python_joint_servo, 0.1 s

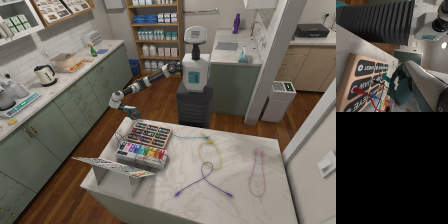R joints 24 61 80 121 -105 -143, 430 -399 1007, 55 56 -61, -71 70 0, 0, tips 18 39 106, 19 53 108, 7 45 63, -10 43 56, -22 42 51. Torso joints 366. Base. Camera 1198 172 1898, -69 -27 -68, -28 96 -9
arm.servo_j([0.411, 1.064, 1.404, 2.115, -1.837, -2.504])
arm.gripper.move(0.000)
arm.move_thumb(0.018, 0.039, 0.106)
arm.move_index(0.019, 0.053, 0.108)
arm.move_middle(0.007, 0.045, 0.063)
arm.move_ring(-0.010, 0.043, 0.056)
arm.move_little(-0.022, 0.042, 0.051)
torso.move(0.366)
base.move(0.000, 0.000, 0.000)

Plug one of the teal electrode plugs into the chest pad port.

arm.servo_j([0.391, 1.032, 1.367, 2.073, -1.841, -2.557])
arm.move_thumb(0.020, 0.051, 0.099)
arm.move_index(0.022, 0.041, 0.100)
arm.move_ring(-0.010, 0.043, 0.057)
